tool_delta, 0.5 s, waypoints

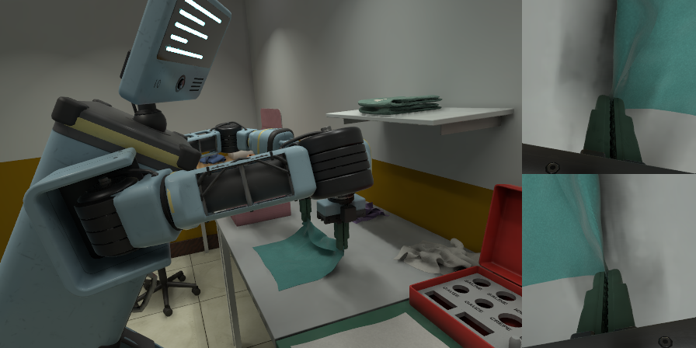R 169 392 775, -2 100 1, 96 1 28, 2. L 105 392 980, -1 100 0, -96 -1 -29, 2. Base. Camera 466, -2 24 97, 100 10 0

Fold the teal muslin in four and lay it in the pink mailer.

R500531522500500500501 L500469522500500500501
